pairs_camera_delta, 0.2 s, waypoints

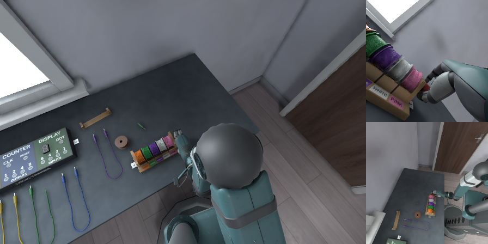R -24 64 729, -24 -26 94, -27 -91 -32, 16, tips 15 25 125, 15 67 125, 7 44 74. Base. Head 72 63. Camera 735, 0 -45 -89

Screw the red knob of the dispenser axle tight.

position x=+1 y=+2 z=+3 rotation rx=+8.5 ry=-4.0 rz=+2.0 grip=-2 thumb thumb_x=+0 thumb_y=-1 thumb_z=+0 index index_x=+0 index_y=-5 index_z=+0 middle middle_x=-1 middle_y=+0 middle_z=+0 | head pan=-0.1 tilt=+0.0
